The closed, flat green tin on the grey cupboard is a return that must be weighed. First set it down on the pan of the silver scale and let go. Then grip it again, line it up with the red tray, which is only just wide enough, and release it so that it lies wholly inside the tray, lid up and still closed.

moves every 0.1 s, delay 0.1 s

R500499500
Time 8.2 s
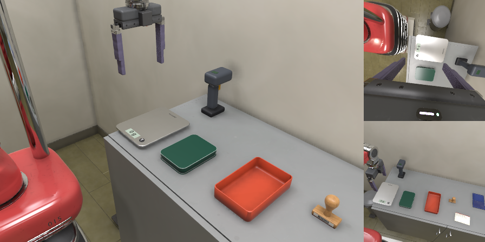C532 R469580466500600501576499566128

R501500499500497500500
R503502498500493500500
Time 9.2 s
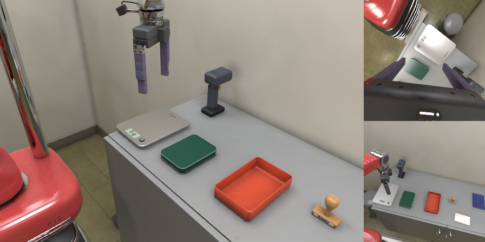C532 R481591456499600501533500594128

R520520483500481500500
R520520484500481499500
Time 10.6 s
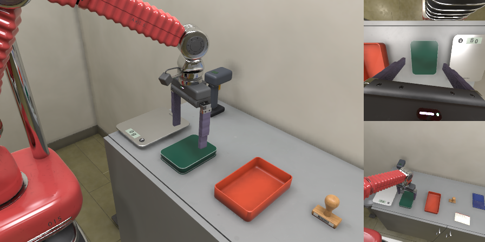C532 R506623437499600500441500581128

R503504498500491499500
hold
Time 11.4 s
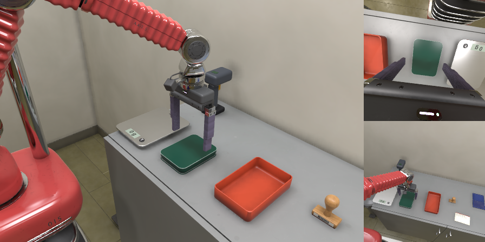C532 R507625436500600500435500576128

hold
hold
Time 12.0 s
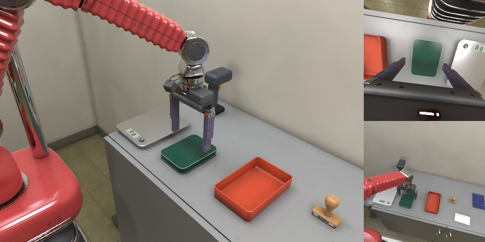C532 R506627436500600500435500576128

R497528502
R497526501
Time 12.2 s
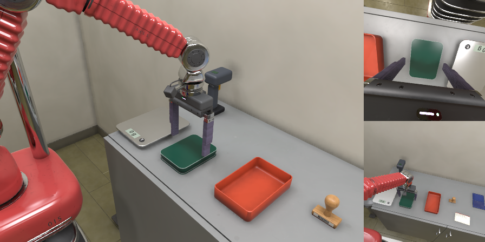C532 R505633437499600500435500576128

R499517501501500500474
R499509500
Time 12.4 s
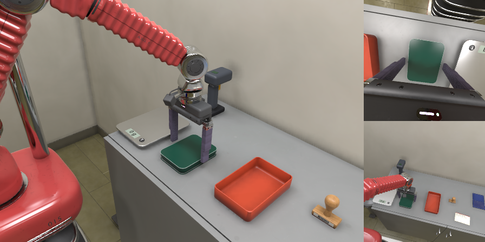C532 R505637437499600500435499576128

R500504500
hold
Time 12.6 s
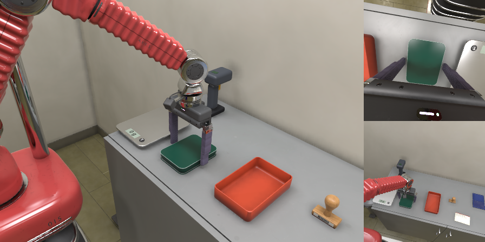C532 R505639437499600500435499576124

hold
hold
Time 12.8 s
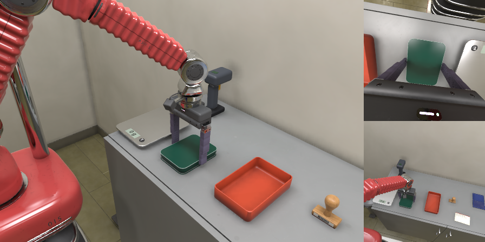C532 R505639437499600500435499576112

hold
hold
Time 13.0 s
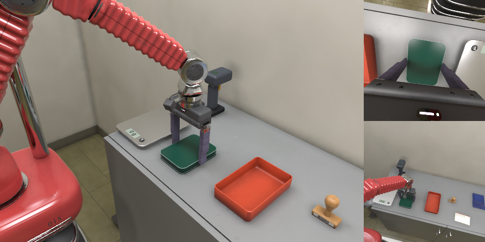C532 R505639437499600500435499576112

hold
R500493500
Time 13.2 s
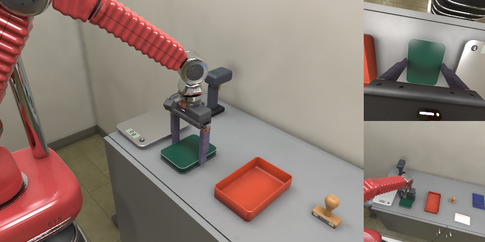C532 R505639437499600500435499576112

R499486500
R498476502
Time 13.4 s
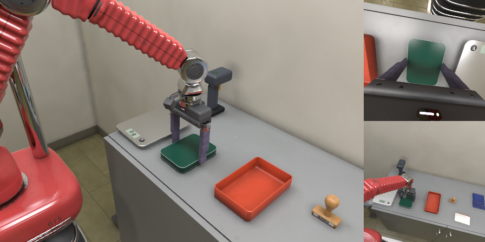C532 R505636437499600500435499576112

R496470507
R489469518
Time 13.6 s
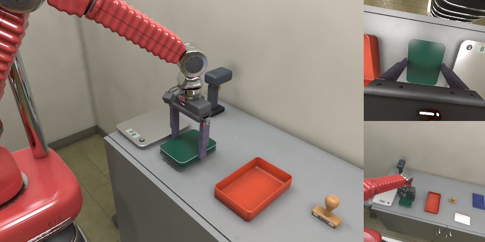C532 R504630438500600501435499576112

R481474529
R474484537
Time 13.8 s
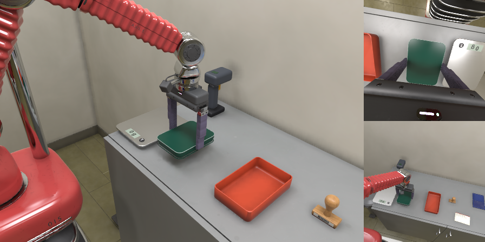C532 R501625444500600500435500576112

R472493541500500500500
R471498543
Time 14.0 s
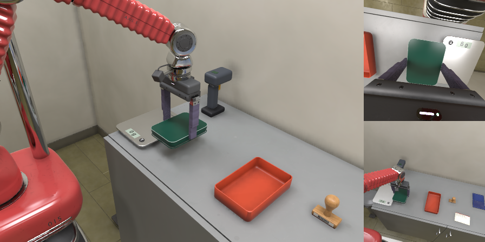C532 R495624452500600500435500576112

R471499544
R471500543
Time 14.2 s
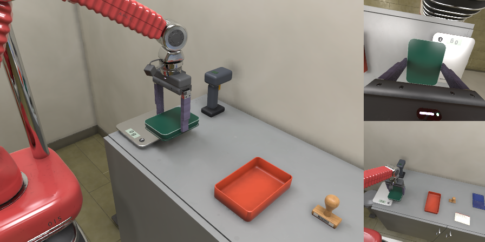C532 R489624462500600500435500576112

R472501541
R476505535
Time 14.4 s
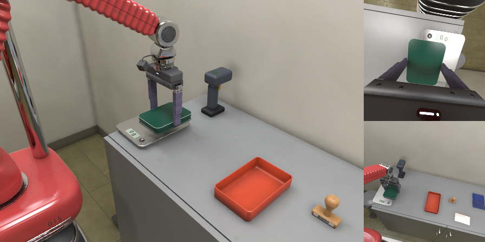C532 R483624470500600500435500576112

R481508527
R488510517
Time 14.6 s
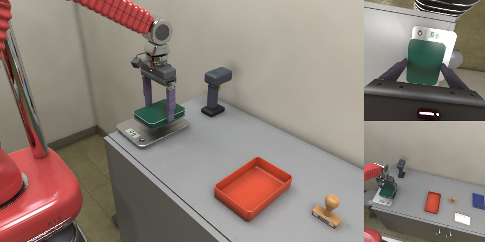C532 R479626476500600500435500576112

R494509508
R498506502
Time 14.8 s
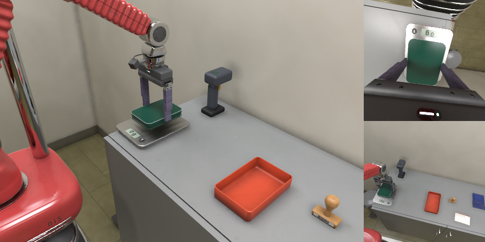C532 R477628478499600500435500576112

R500502501
hold
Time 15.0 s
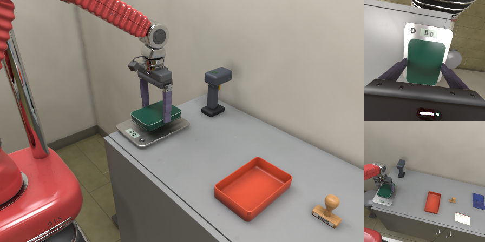C532 R477629478499600500435499576112

hold
R500499500
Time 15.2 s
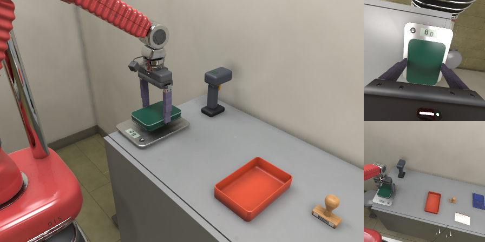C532 R477629479499600500435499576112

hold
hold
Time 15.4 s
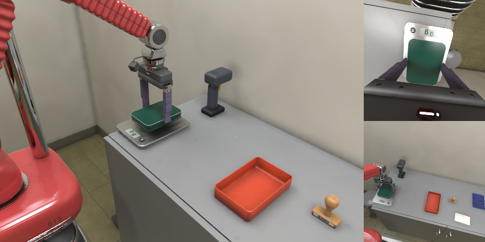C532 R477629479499600500435499576112

hold
hold
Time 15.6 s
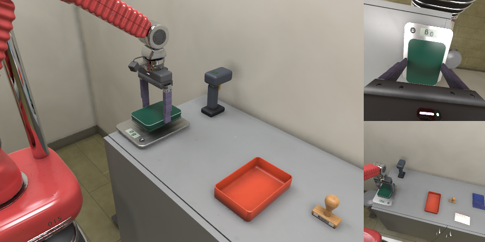C532 R477629479499600500435499576112

hold
hold
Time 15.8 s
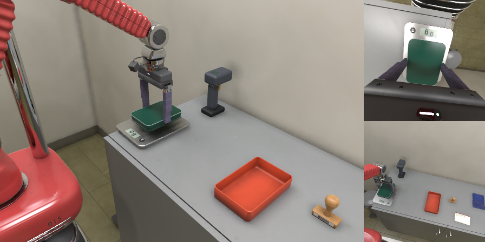C532 R477629479499600500435499576112

hold
hold
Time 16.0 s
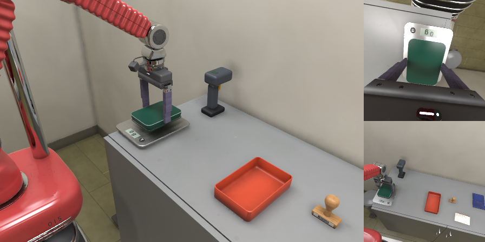C532 R477629479499600500435499576112

hold
hold
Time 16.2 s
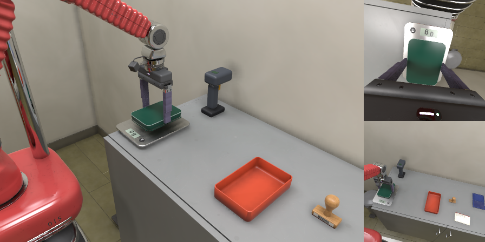C532 R477629479499600500435499576112

hold
hold
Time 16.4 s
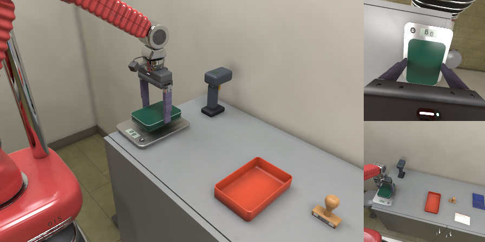C532 R477629479499600500435499576112

R500503500
R500508500
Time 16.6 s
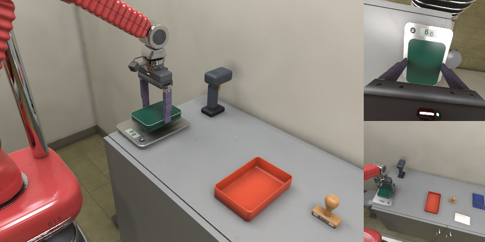C532 R477630479499600500435499576112

R500509500
R499507500
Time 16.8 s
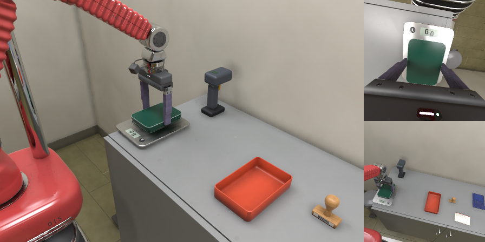C532 R477632479499600500435499576112

R499505500
R500503500
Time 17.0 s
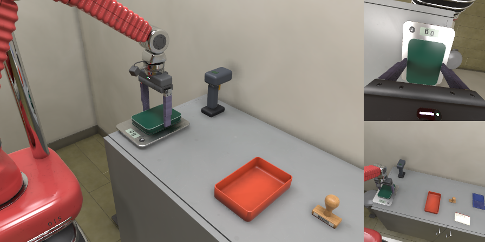C532 R477634479499600500435499576112

R500501500
hold
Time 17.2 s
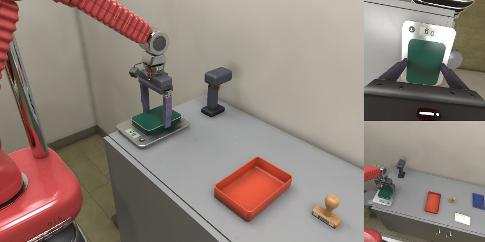C532 R477634479499600500435499576112

hold
hold
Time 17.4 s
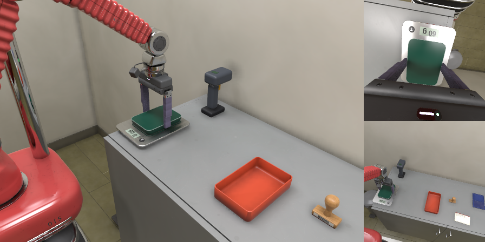C532 R477634479499600500435499576112

R500499500500500500516
hold
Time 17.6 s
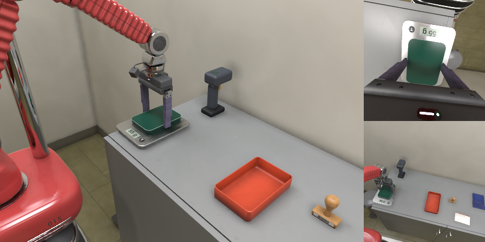C532 R477634479499600500435499576112

hold
hold
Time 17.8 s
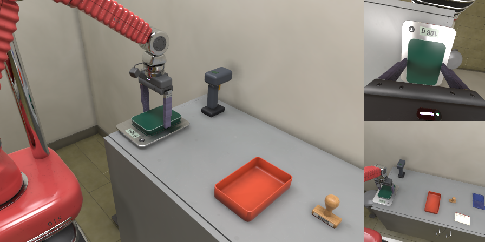C532 R477634479499600500435499576117

hold
hold
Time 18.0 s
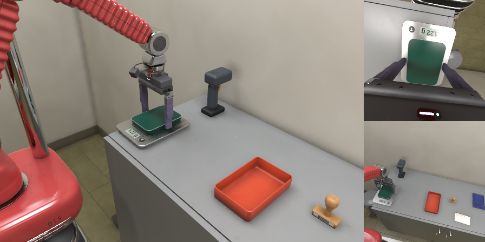C532 R477634479499600500435499576128

R500496500
R500490500
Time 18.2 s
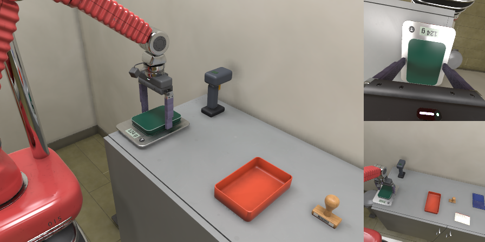C532 R477634479499600500435499576128

R500485500500500499500
R500484499
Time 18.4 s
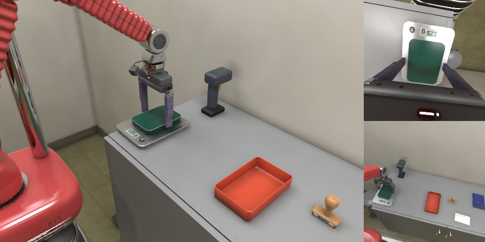C532 R477631479500600500435500576128

R499488499
R500493500
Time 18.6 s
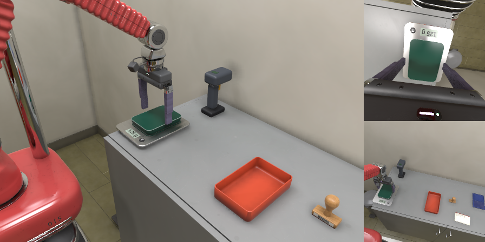C532 R477628478500600500435500576128

R500496501
R500498500
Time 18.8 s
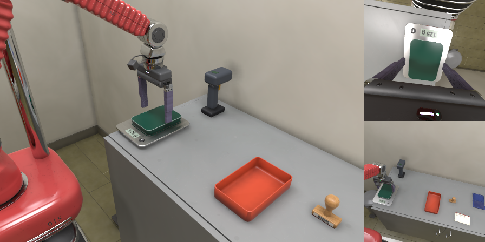C532 R477628478500600500435500576128

hold
hold
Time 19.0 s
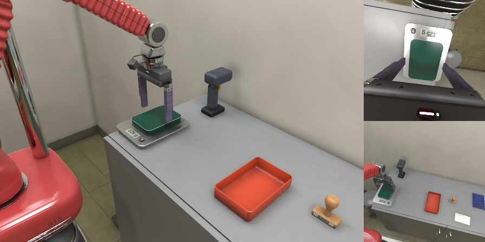C532 R477628478500600500435500576128

hold
R500504500
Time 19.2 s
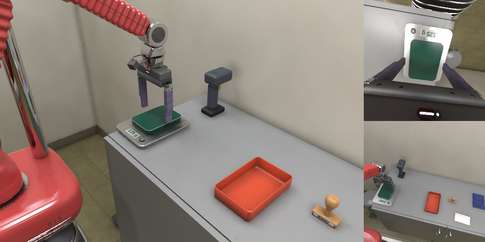C532 R477628478500600500435500576128

R500509500499500500500
R500510500
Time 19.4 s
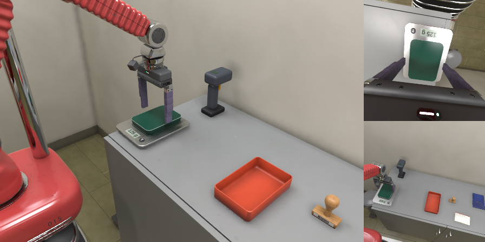C532 R477630478500600500435500576128

R500509500500500500474
R500506500
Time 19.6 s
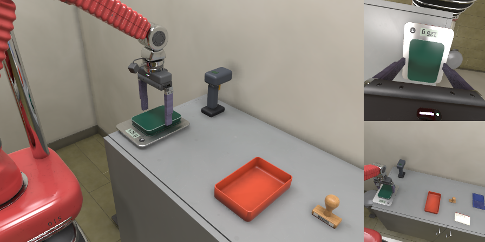C532 R477632478500600500435500576128

hold
R500500500
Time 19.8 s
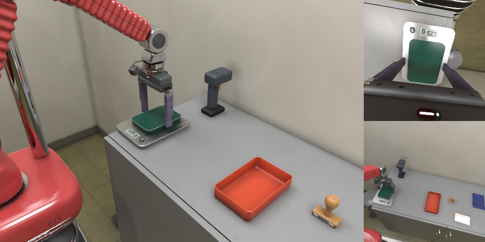C532 R477633478500600500435500576123

hold
hold
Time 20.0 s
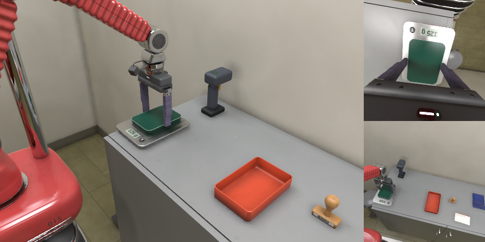C532 R477633478500600500435500576112

hold
hold
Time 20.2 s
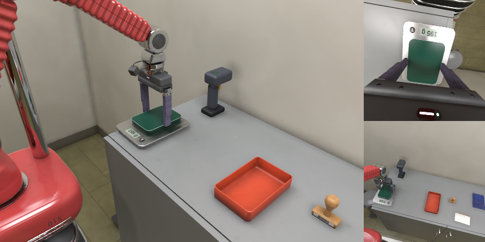C532 R477633478500600500435500576112

hold
R499492500
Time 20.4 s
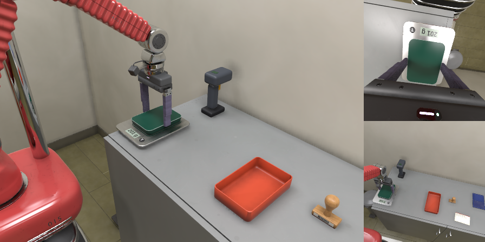C532 R477633478500600500435500576112

R500484500
R504474497
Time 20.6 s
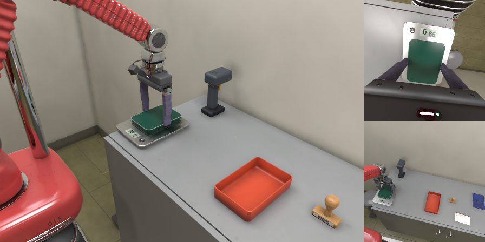C532 R477630478500600500435500576112

R509468490
R520471478
